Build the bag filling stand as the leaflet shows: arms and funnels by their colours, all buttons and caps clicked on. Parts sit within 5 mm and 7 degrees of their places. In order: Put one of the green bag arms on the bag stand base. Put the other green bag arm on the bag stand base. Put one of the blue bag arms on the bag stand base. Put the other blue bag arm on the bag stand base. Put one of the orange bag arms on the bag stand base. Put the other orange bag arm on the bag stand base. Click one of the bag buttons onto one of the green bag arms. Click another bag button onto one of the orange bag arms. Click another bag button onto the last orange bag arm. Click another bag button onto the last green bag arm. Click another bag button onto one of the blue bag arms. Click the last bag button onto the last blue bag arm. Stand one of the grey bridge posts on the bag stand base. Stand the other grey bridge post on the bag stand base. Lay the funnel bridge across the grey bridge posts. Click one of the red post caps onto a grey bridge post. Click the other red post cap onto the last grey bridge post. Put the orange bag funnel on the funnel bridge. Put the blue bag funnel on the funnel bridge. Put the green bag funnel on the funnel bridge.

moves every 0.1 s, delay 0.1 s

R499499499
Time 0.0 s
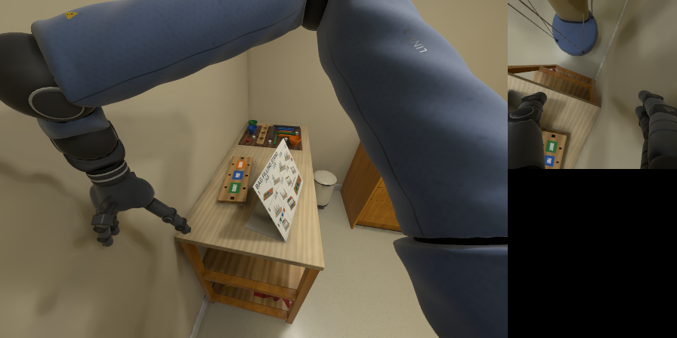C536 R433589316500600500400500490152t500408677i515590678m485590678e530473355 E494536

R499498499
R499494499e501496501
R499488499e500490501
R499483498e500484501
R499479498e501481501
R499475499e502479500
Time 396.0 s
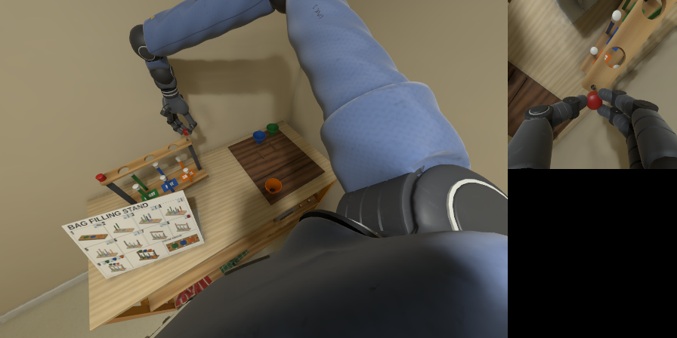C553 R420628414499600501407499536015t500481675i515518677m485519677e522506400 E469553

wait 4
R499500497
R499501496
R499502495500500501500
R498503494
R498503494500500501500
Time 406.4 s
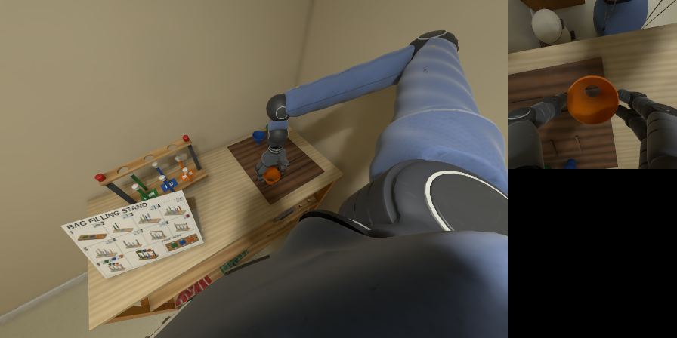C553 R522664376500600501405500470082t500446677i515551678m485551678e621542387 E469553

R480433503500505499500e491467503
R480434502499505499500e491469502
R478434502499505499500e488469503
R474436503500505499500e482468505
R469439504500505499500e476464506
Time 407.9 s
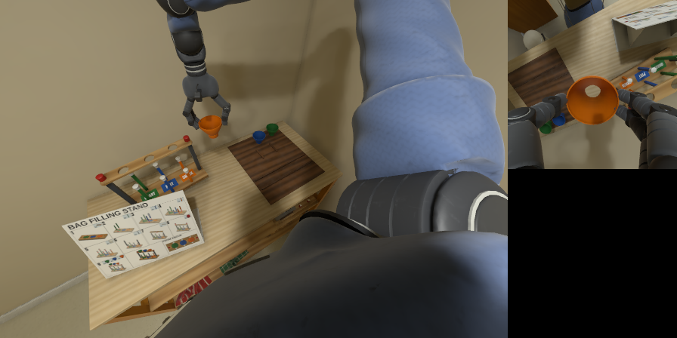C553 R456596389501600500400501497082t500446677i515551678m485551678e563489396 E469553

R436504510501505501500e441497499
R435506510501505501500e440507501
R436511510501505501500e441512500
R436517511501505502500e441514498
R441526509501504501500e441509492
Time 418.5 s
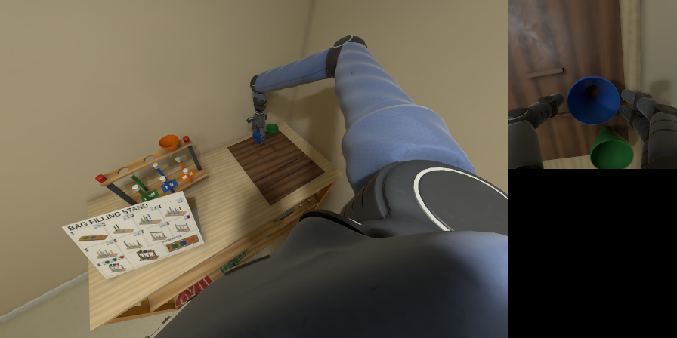C553 R511692475501600501468500595099t500438677i515560678m485560678e575550405 E469553

Rt500505500i500496500m500496500
Ri500496500m500496500
Ri500495500m500496500
Rm500496500
Rt500502500i500495500m500495500
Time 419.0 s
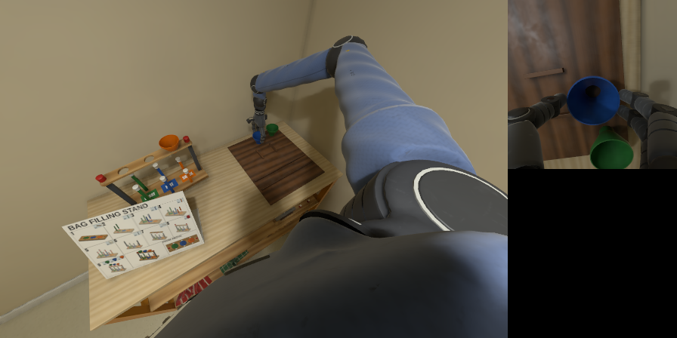C553 R511692475501600501468500595087t500444677i515553678m485554678e575550405 E469553

Rt500504500i500495500m500495500
Ri500495500m500495500
Rt500501500i500499500m500499500
Rt500504500i500497500m500497500
Rt500507499i500495499m500495499
hold
Rt500508499i500494499m500494499
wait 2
R499485498
R498470497500499500500e501485501
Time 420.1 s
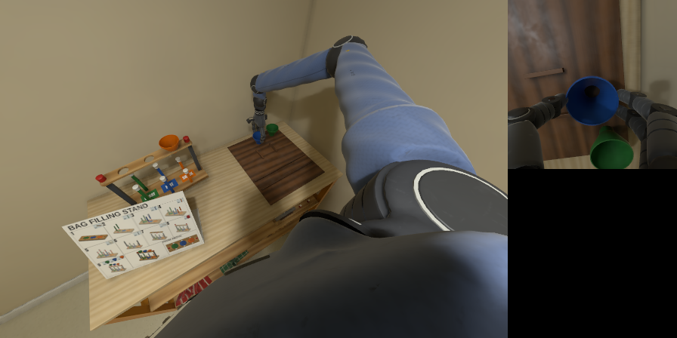C553 R511692475501600501468500595082t500446676i515550678m485550678e575550405 E469553

R494453494500495500500e502474499
R488442490500490500500e501469499
R483435488500484500500
R482434486499478499500
R482437485499475499500e494465497
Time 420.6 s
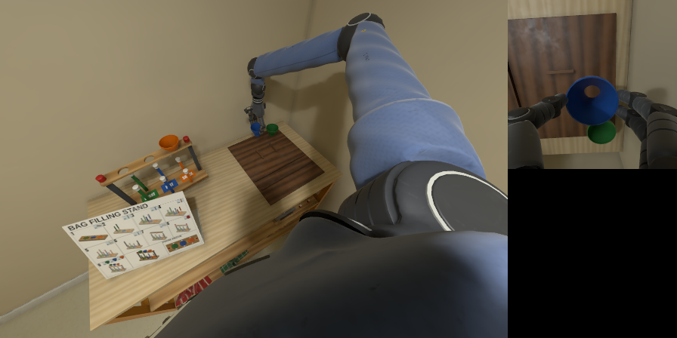C553 R506669472500600502455499589082t500446676i515550678m485550678e579535403 E469553

R481435486499474499500e493464496
R480435485499473499500e493465495
R479435484499473500500e490464495
R476438481499473499500e486465495
R471440478499473499500e482466495
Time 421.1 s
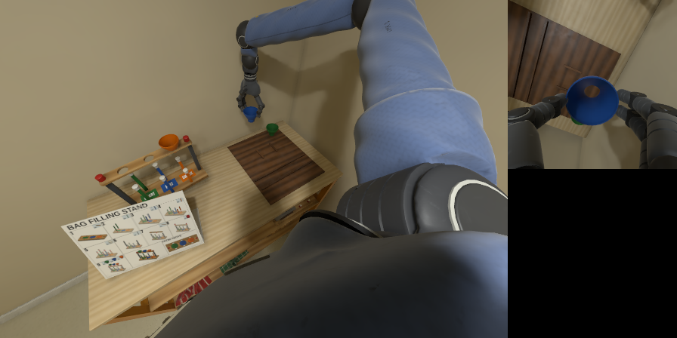C553 R497634465500600502419499558082t500446676i515550678m485550678e579514400 E469553

R466444475499474499500e479468495
R462449472499474499500e476471495
R457456469499473500500e473474496
R454463466499473500500e468477497
R451469463499474500500e465479497
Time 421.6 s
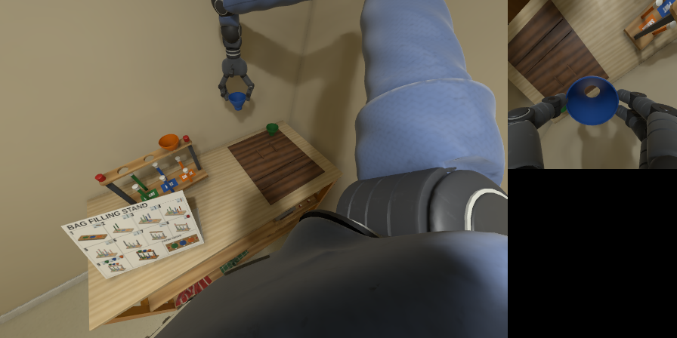C553 R478607452500600501401500513082t500446676i515550678m485550678e570496397 E469553

R448476461500474500500e463483497
R446483461500474500500e460486497
R446490460499474500500e458490498
R446494460499474500500e457492497
R446498459500474500500e456494496
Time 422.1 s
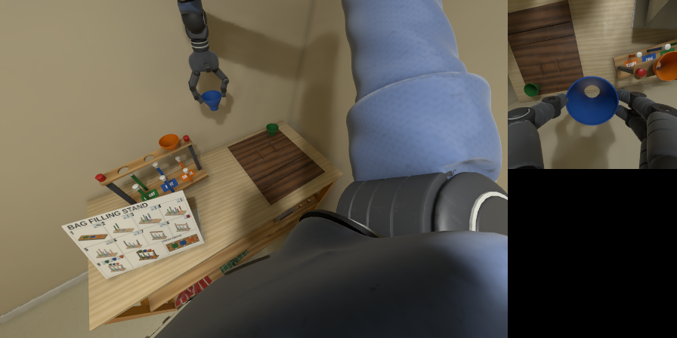C553 R451596433500600501407501464082t500446676i515550678m485550678e551485395 E469553

R446500459500474500500e455496495
R446500459500474501500e453496494
R446501459499474501500e452497492
R446503459500474501500e451499490
R447506460500474501500e450501489
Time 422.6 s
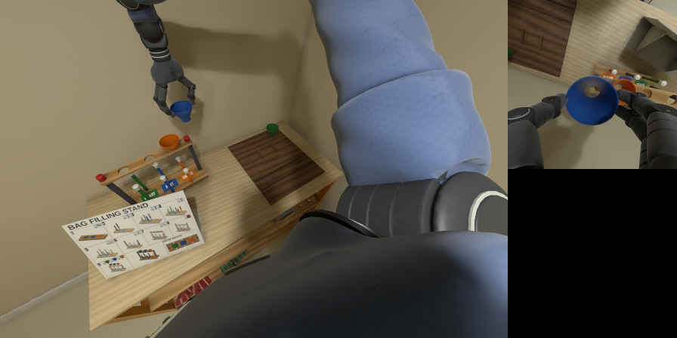C553 R422597412500600501434501425082t500446676i515550678m485550678e526481391 E469553

R447507460500474500500e449502487
R447511461500474500500e449506486
R448517461500475501500e448510485
R453524465500480501500e452514486
R460530469500486501500e457519489
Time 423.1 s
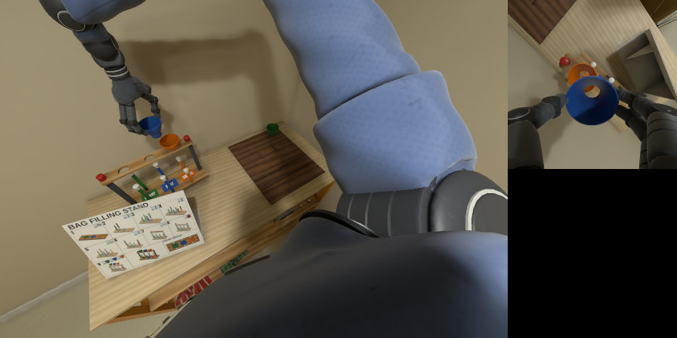C553 R391604390500600501481501402082t500446676i515550678m485550678e493483381 E469553

R474532480500492501500
R489530490
R498522497
R501513499
R501506499
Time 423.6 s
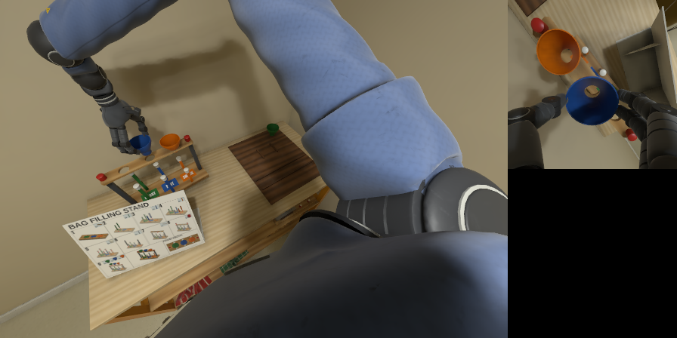C553 R382618383500600500491500400082t500446676i515550678m485550678e485490381 E469553

R500502498
R499500498
hold
hold
hold
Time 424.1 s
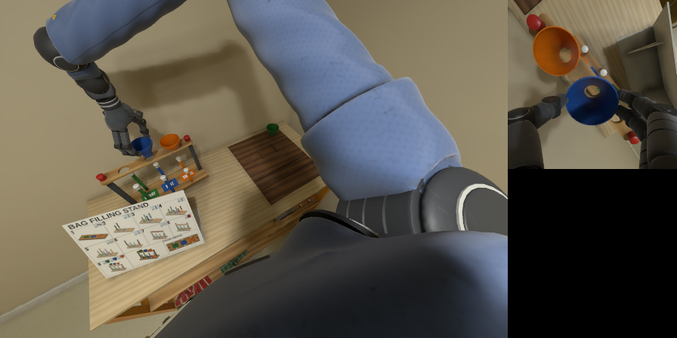C553 R382620383499600500491500400082t500446676i515550678m485550678e484492382 E469553

R500499498
hold
hold
R500500498
hold
hold
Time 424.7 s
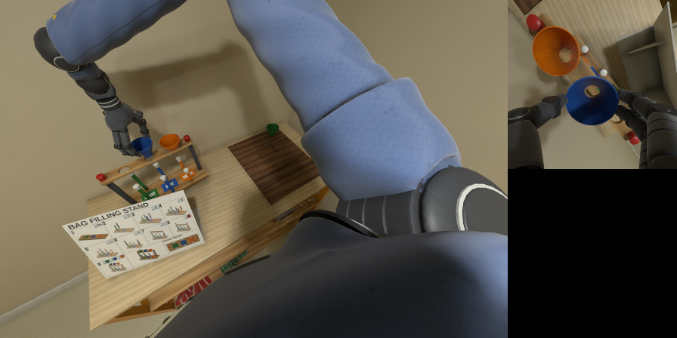C553 R382621383499600500491500400082t500446676i515550678m485550678e484492382 E469553

hold
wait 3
R499499498
R498501498
R498503497
R498504497
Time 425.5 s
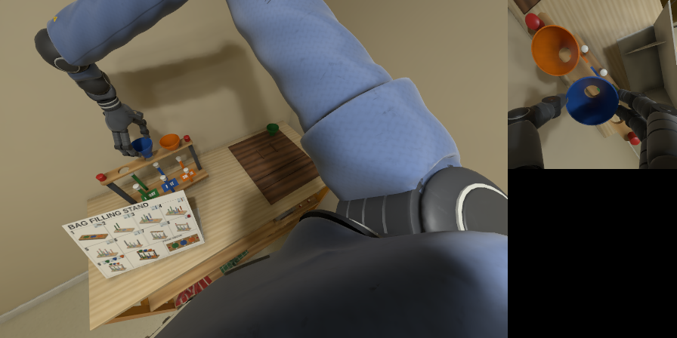C553 R381622383499600500491500400082t500446676i515550678m485550678e484493382 E469553

R498504498
R499503498499500500500
R499503498
R499503498
R499503498
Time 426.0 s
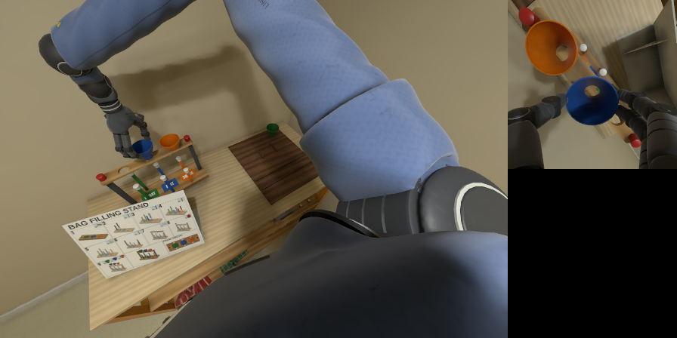C553 R381624383499600499491499400082t500446676i515550678m485550678e483495382 E469553

R500503498
R500504498
R500504498
R500504498
R500504498
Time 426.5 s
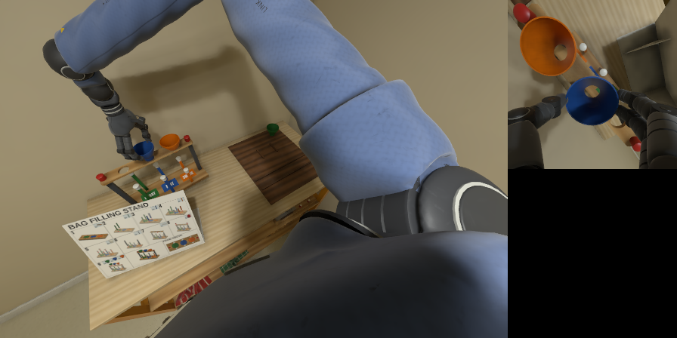C553 R381627383499600499491499400082t500446676i515550678m485550678e483496382 E469553

R499504498
R499504498
R500504498
R500504498
R500503499
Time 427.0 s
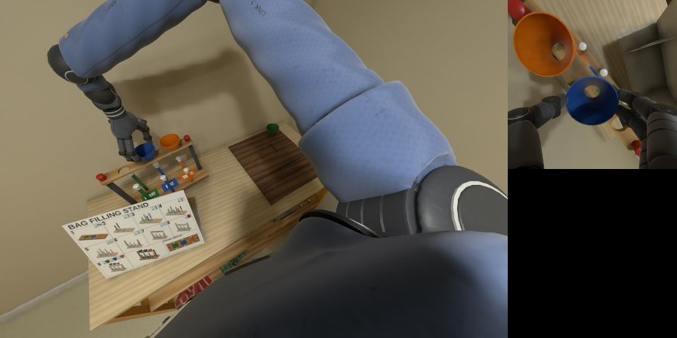C553 R381630383500600499491499400082t500446676i515550678m485550678e482498383 E469553

R500503499e495504499
R500502498e495502498
hold
R499500498
hold
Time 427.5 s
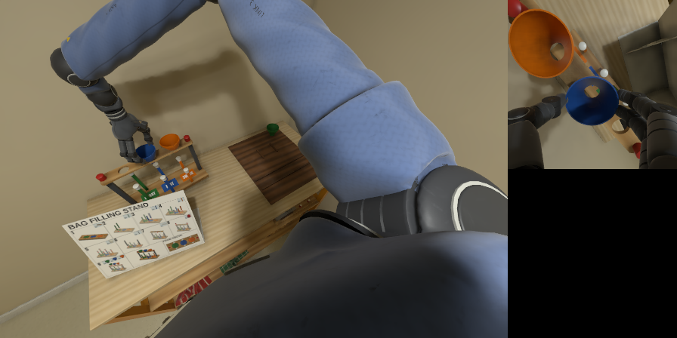C553 R381631383500600500491500400082t500446676i515550678m485550678e481498383 E469553

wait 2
R500499498t500506500i500496500m500496500
Rt500502500i500499500m500499500
Rt500499500i500501500m500501500
Rt500498500i500502500m500502500
Rt500497500i500503500m500503500
hold
R500496499t500496500i500505500m500504500
R501486499t500495500i500507500m500507500
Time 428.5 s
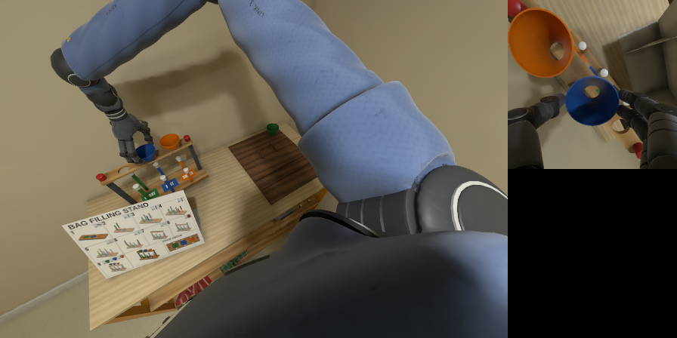C553 R381631383499600499491499400089t500443676i515554678m485554678e482499383 E469553

R504474501
R518467511500503500500
R533467523500506499500
R545472532500509499500e542484513
R549477535500512500500e545487514
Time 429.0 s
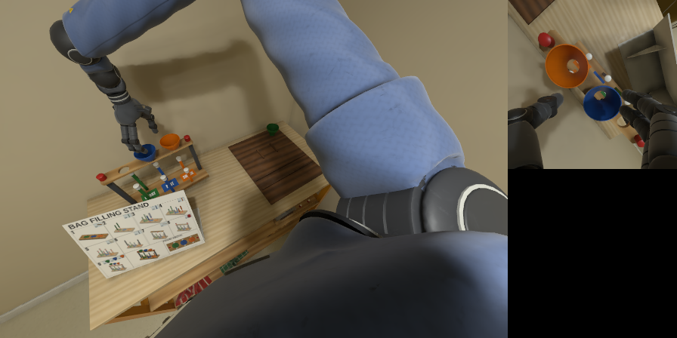C553 R391618390500600500485500401099t500438676i515560678m485560678e492491385 E469553

R551482536500515500500e547493515
R551487536500515499500e546498514
R551490536500515499500e544501513
R551492536500515499500e544502512
R552494537500515499500e544503510
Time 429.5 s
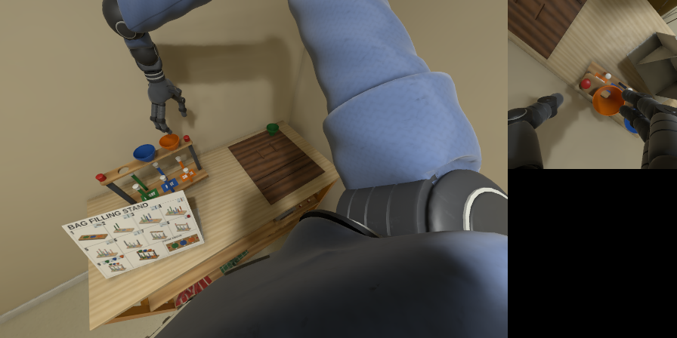C553 R418610410499600500459499409099t500438676i515560678m485560678e518486392 E469553

R552495537500515499500e543504508
R552495537501515499500e542505507
R552496537501515499500e540506506
R552497537500515499500e539506504
R552498537500515499500
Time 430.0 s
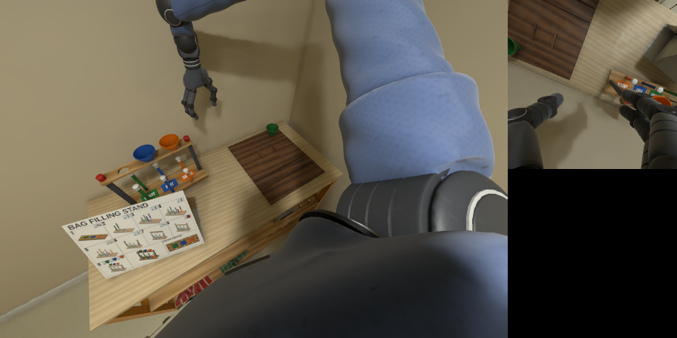C553 R446609431500600500435499424099t500438676i515560678m485560678e543488396 E469553

R552499537501515499500
R552500537501515499500e533510502
R552502537501515499500e530509501
R552505537501515499500e528511501
R551508536501515499500e525515502
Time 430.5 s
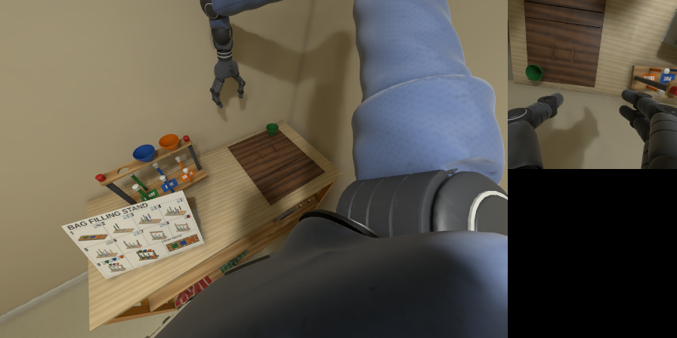C553 R478610453500600500415500447099t500438676i515560678m485560678e566492396 E469553

R551512536501515499500e523518503
R550517535501515500500e520520504
R549522534501515500500e518521504
R546527532501515499500
R543532531501515499500e512538509
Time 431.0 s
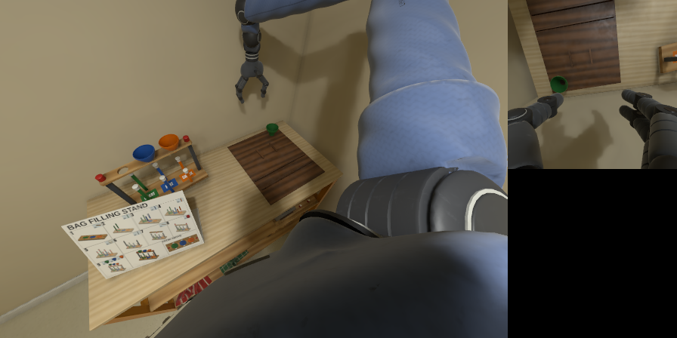C553 R504621473500600500404500473099t500438676i515560678m485560678e578502398 E469553

R540539528501515500500e511543510
R537545525501515500500
R532549522501515500500
R528552519501515500500
R526555518502515499500e493539508
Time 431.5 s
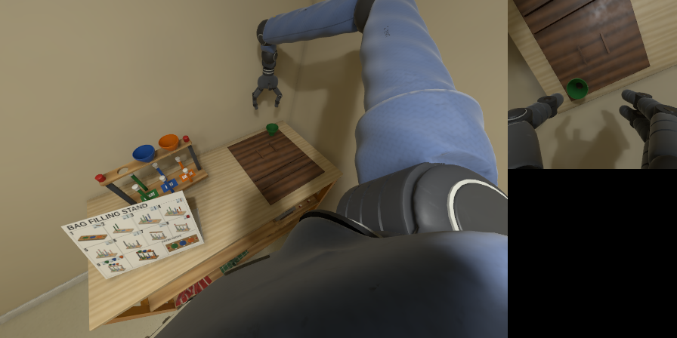C553 R522643485500600499400500498099t500438676i515560678m485560678e582518400 E469553

R525555517502514499500e489539508
R522554515501511500500e488538507
R520552513501508500500e488541507
R513543509502504500500e491542505
R506533504e494540503
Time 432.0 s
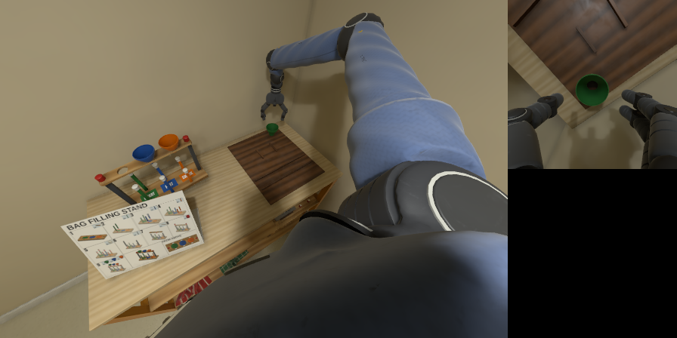C553 R536675495501600500402501519099t500438676i515560678m485560678e578541404 E469553

R501521499e495531502
R499512498501500500500e494523500
R498505498e492514502
R499503498
hold
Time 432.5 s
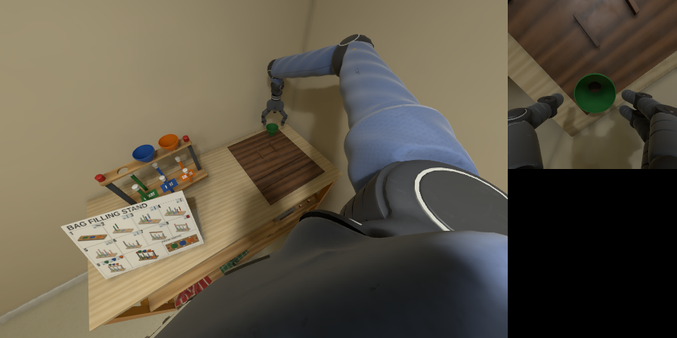C553 R536682495501600500402501519099t500438676i515560678m485560678e578549404 E469553

hold
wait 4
R499497498
hold
hold
hold
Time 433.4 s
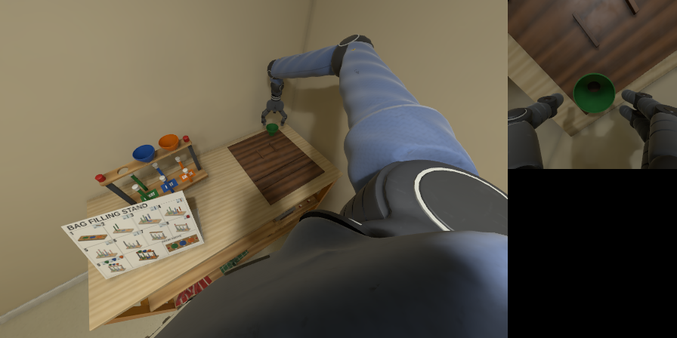C553 R536682495501600501402501519099t500438676i515560678m485560678e578549404 E469553

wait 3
R500504498500500501500
R499510498
R499514498
R499514498
R500513498
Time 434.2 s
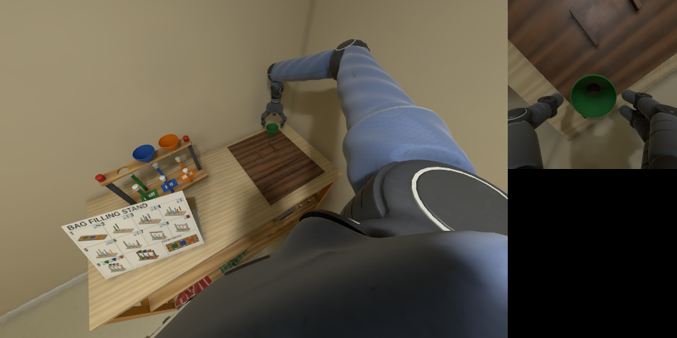C553 R536687495500600500402500519099t500438676i515560678m485560678e577552404 E469553

R500510498
R499504498500500501500
R499500498
hold
Rt500507500i500495500m500495500
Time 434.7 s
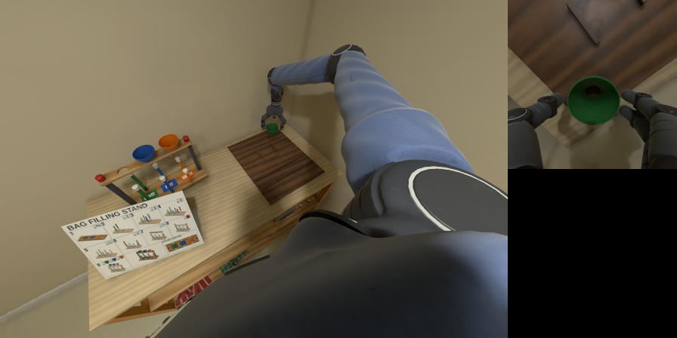C553 R536691495499600500402499519099t500438676i515560678m485560678e576555404 E469553

hold
Ri500494500m500494500
Rt500501500i500495500m500495500
Ri500495500m500495500
Rt500502500i500495500m500495500
Rt500505500i500495500m500495500
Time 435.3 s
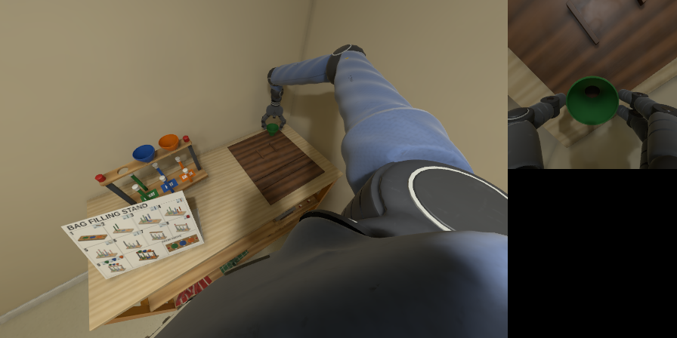C553 R536691495499600500402499519086t500444676i515552678m485552678e576555404 E469553

Rt500500501i500500501m500495500
Rt500502500i500499500m500499500
Rt500505500i500496500m500497500
Rt500509500i500494500m500495500
hold
Ri500494500m500494500
Rt500507499
Ri500493499
R500496498
R500485498
R498472497
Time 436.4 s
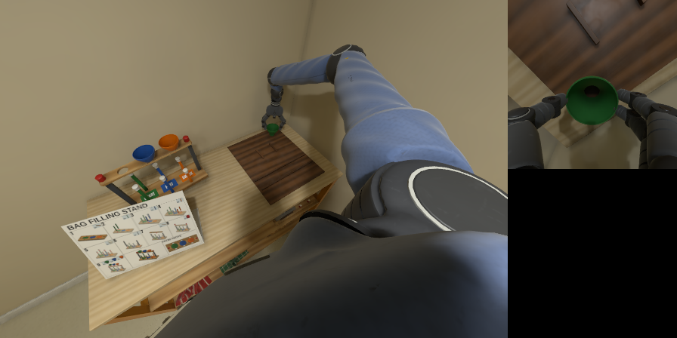C553 R536691495500600500402500519082t500446676i515551678m485550678e576555404 E469553

R491456492500497500500e502476502
R485445486500493500500
R479438483500488500500
R477438482499485499500
R476438481499483499500
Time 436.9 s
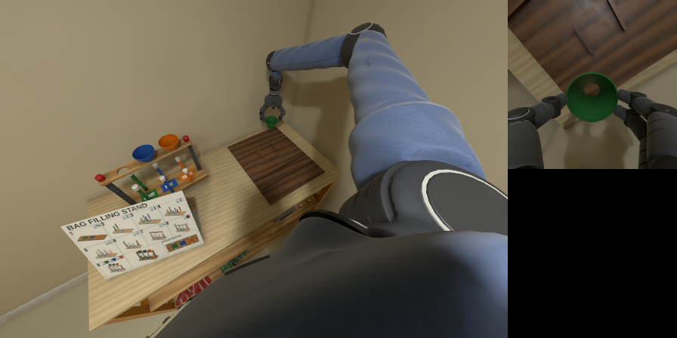C553 R530669491499600501400499509081t500446676i515551678m485548678e584540403 E469553

R475440481499482500500e496467498
R475440481499481500500e495466497
R474439480499481500500e491468498
R472442477499481499500e490470497
R468444475499481499500
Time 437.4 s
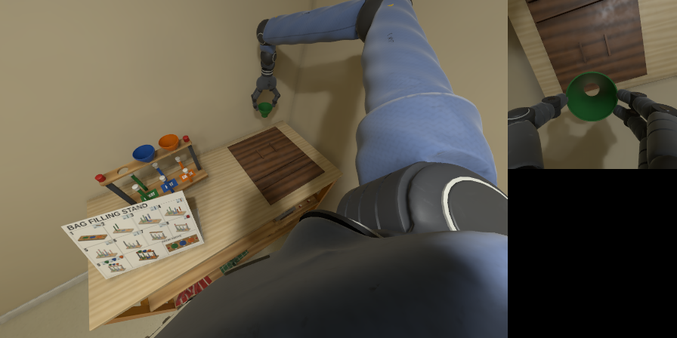C553 R517637482499600501403499476081t500446676i515551678m485548678e586521400 E469553

R464449472499481499500
R461453470499482500500
R457458468499482500500e478472498
R454463466500481500500e472464496
R451468463500481499500e470468496
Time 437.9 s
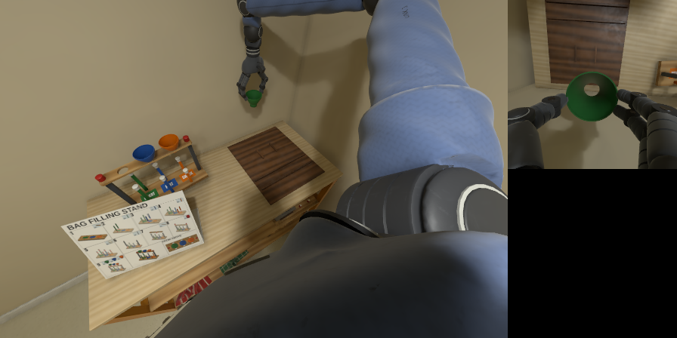C553 R498612468499600501416500445081t500446676i515551678m485548678e580506398 E469553

R450473461499481500500e470479499
R449478461499482500500e468480498
R449482461499482500500e463474495
R448486460500482500500e462478495
R447489460500482500500e463487498
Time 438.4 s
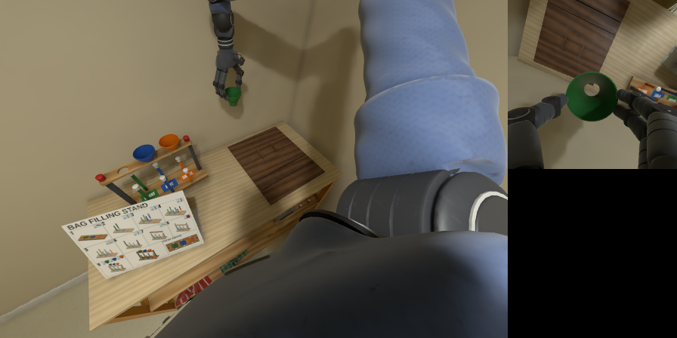C553 R472599449500600501440501420081t500446676i515551678m485548678e564489395 E469553

R447493459499481500500e462493499
R447495459499481501500e460494499
R447498459500482501500e460496498
R447499459500482501500e457497497
R447499459500481500500e455499496
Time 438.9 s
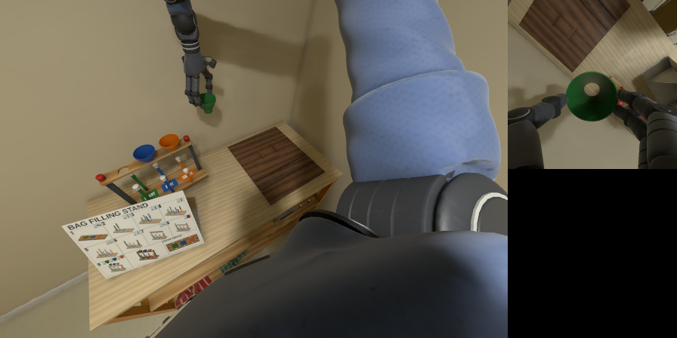C553 R443596429500600501471501404081t500446676i515551678m485548678e544482393 E469553

R447499459500481500500e454498494
R447500459500482501500e453499492
R447501459500482501500e453500490
R447502459500482500500e451501488
R448503460500482500500e450502487
